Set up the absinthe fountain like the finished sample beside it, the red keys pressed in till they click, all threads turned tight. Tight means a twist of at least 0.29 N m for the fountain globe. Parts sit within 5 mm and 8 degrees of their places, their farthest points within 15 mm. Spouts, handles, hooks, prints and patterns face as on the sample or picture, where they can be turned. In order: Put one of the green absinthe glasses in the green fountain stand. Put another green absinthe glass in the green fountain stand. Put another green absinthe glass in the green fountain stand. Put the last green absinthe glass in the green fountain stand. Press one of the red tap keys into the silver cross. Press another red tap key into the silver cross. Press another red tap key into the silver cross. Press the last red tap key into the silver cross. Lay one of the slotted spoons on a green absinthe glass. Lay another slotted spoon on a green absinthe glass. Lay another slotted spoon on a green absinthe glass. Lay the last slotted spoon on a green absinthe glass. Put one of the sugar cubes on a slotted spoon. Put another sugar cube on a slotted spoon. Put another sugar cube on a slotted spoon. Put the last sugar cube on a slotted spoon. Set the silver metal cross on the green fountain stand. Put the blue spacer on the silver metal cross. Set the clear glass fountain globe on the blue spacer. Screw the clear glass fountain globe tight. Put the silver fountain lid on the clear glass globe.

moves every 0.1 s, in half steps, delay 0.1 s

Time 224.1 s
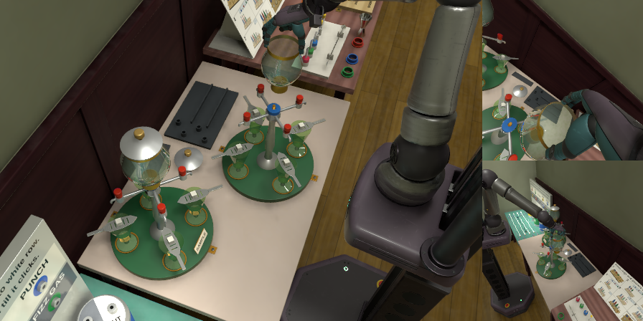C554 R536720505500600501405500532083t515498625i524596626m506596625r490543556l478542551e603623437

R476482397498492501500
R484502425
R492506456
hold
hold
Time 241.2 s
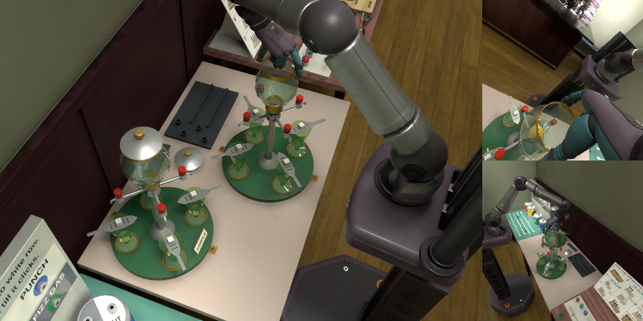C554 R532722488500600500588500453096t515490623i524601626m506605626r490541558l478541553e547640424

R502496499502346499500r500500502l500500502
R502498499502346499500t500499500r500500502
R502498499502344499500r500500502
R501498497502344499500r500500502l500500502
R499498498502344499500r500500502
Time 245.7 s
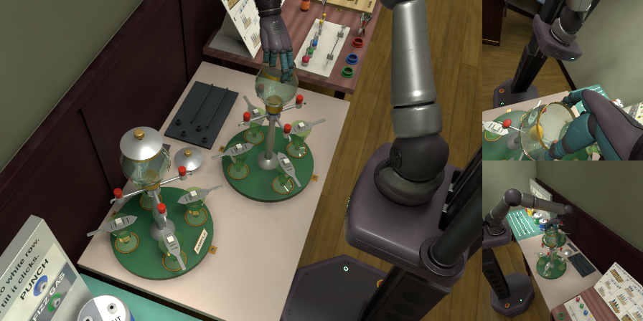C554 R532722488500600500532500405087t515495625i524596626m506597625r490541566l479539559e588644464

R502500496500568500500i499483501m500484499r500500497l501501497
R502498496500608500500r500500497
R502498496500632500500i498484501r500500497l500500498
R502498496500642500500t503533501r500500497l500500498
R502498496500646500500
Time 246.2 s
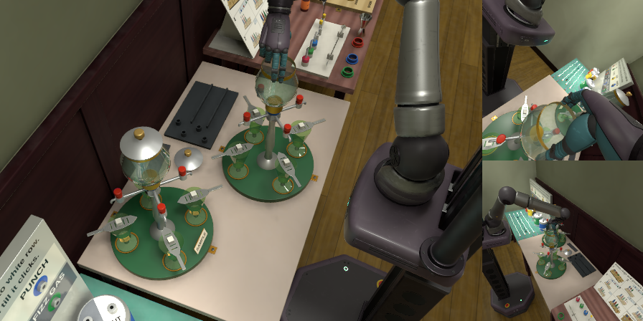C554 R532722488500600500479500402084t514497625i524595626m506596625r490540560l479540555e594640462

R501498497501646502500r500501497l500501498
R501498497501646502500
R502498499501646502500
R503498498500646500500t503532501r499501499l500501499
R503498498500646500500
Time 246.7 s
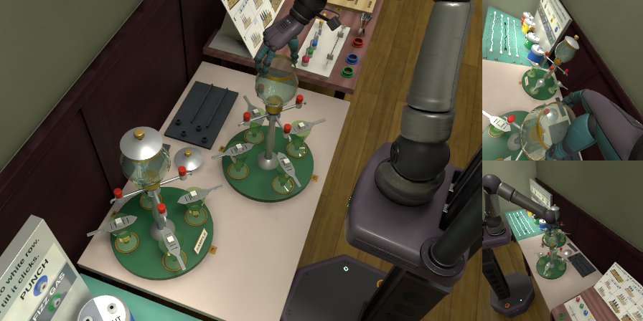C554 R532722488500600500408500462084t514497625i524595626m506596625r490541557l479541552e604627445

R503498498500646500500
R503498498503632501500r500501499l500501499
R503498498503610501500
R503498498503588501500
R503500498500576500500
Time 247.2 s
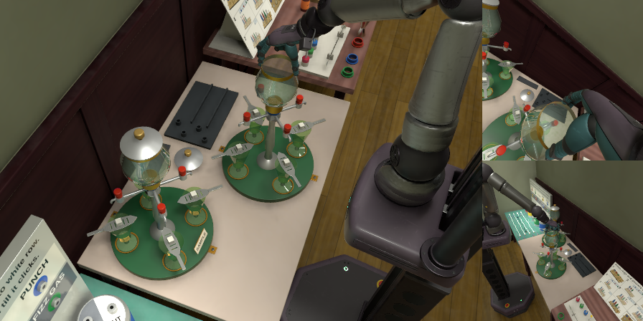C554 R532722488500600500412500547084t515497625i524596626m506597625r490543556l478542551e601618423

R503500498500570500500
R502498496500564500500
R502498496500562500500
R502498496500560500500
R502498496502560499500
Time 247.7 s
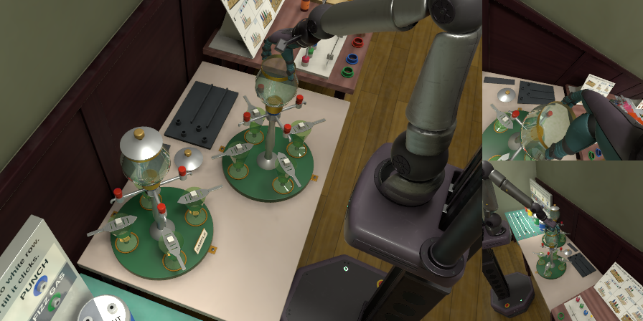C554 R532722488500600499441500581084t515498626i524596626m506597625r490543556l478542551e595617413

R502498496502564499500
R503498498502574499500t501530501i498482501m501483500r500501500
R502498499502586499500
R502498499502600499500
R502498499502616499500
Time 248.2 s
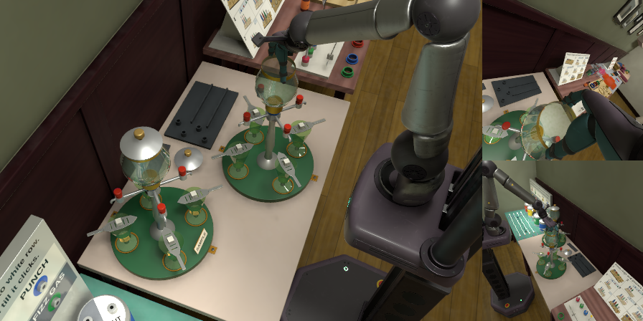C554 R532722488499600499485500599084t515498626i524596626m506598625r490543556l478542551e587617408

R502498499502632499500
R503498498499640498500
R503498498499644498500
R503498498500644500500
R503498498500644500500
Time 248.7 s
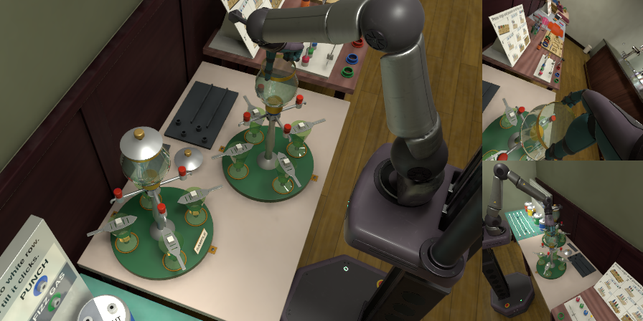C554 R532722488500600500560500580084t515498625i524596626m506597626r490543556l478542551e568623408

R503500498500642500500
R503500498498642501500
R503500498498642501500
R503500498498644501500e454562585
R503500498498644501500
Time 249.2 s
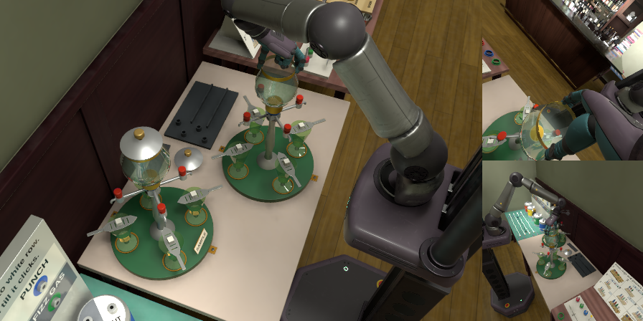C554 R532722488500600501599500485084t515497625i524595626m506597626r490543556l478542551e549636418

R503498498497624502500
R503498498497582502500
R503498498498542501500
hold
hold
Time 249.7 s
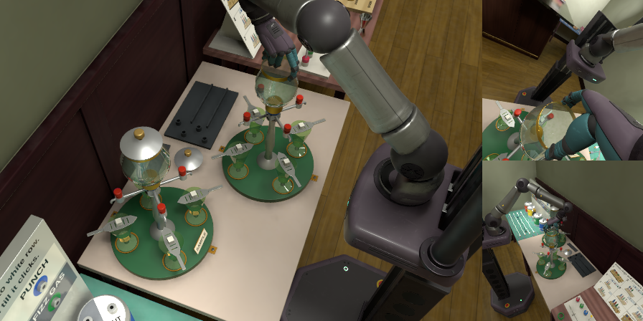C554 R532722488500600500570500429084t515497625i524595626m506596626r490543556l478542551e545644430

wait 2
Rt500517502i499491501m500491500
R503498498500498500500t500501500i500499500m500499500
R503498498500494500500t500498500i500502500m500502500
R503498498500482500500t500497499m500504500
R502500499501444502500t500497499i500505500m500508500r500499502l500499501
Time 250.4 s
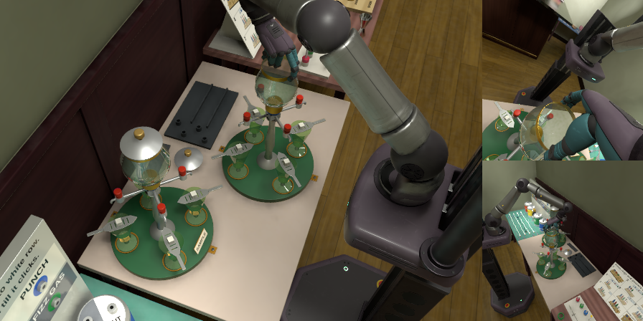C554 R532722488500600500570500429089t516493625i524597626m506598626r490543556l478542551e545644430

R502500499501402502500t499496499m500507500r500498503l500498503
R501500497500370500500t499496499i500506499r500496505l501498506
R501496497502354499500r500498506l501499503
R502496499502348499500r500500504l500500502
R503496501502346499500r500501503l500500502
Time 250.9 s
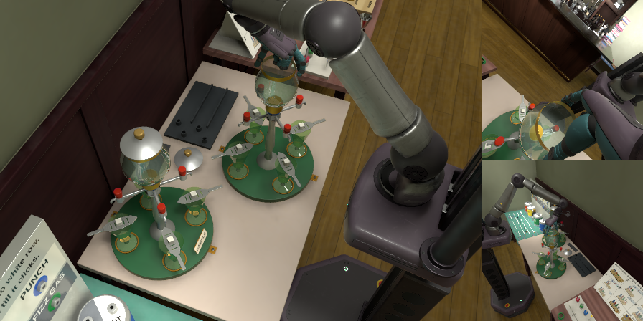C554 R532722488499600500600501491096t515489623i524604625m506605626r490540562l478540556e547638420

R503498501501346497500r500500502
R502498499501346497500r500500502
R502500499502346499500i499501500r500500502l500500502
R501500497500346500500
R501500497500346500500
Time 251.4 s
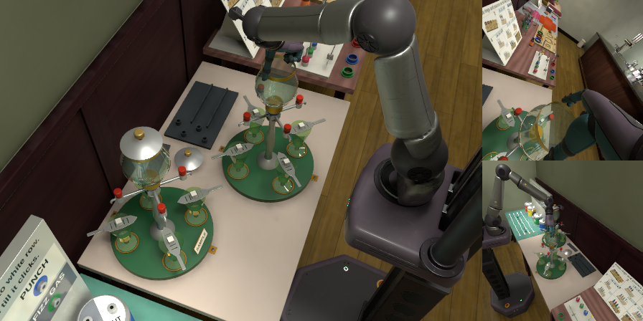C554 R533722488500600500559500580096t515489623i524604625m506605626r490540566l478540558e565624408

R501498497501352502500l501499501
R501498497501374502500
R503498498504400502500
R502496499504420502500
R503496501501432502500
